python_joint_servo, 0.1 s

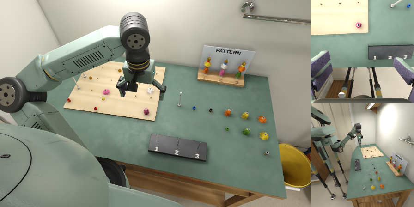R joints -63 106 55 121 56 109 111, 551 -9 223, 0 0 -100, 0 -100 0, 120. Torso joints 575. Base. Camera 178 -151 738, 56 15 -82, 22 -97 -2
arm.servo_j([-1.106, 1.847, 0.955, 2.118, 0.984, 1.909, 1.938])
arm.gripper.move(0.120)
torso.move(0.575)
base.move(0.000, 0.000, 0.000)

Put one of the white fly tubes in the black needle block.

arm.servo_j([-1.071, 1.900, 1.039, 2.084, 1.006, 1.833, 1.962])
arm.gripper.move(0.080)
